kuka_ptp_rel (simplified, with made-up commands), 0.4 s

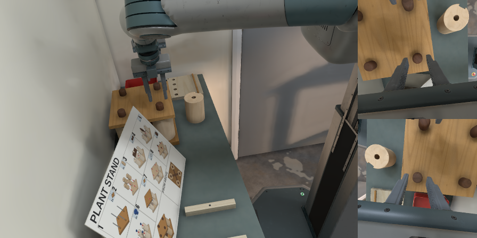R joints 43 40 -39 95 64 -103 -61, 610 -299 220, -2 15 -99, 99 13 0, 46. L joints 92 -4 -119 79 99 -53 -2, 588 -152 219, 2 -15 -99, -99 -13 0, 46. Torso joints 916. Base. Camera 434 669 768, 8 -77 -63, -99 -1 -12

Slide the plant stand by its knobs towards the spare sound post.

R: PTP_REL {A1 -2.06, A2 -0.66, A3 -1.05, A4 -2.59, A5 -2.03, A6 3.57, A7 -2.01}
L: PTP_REL {A1 -3.46, A2 -0.70, A3 -0.97, A4 -2.75, A5 -1.97, A6 1.19, A7 -0.77}
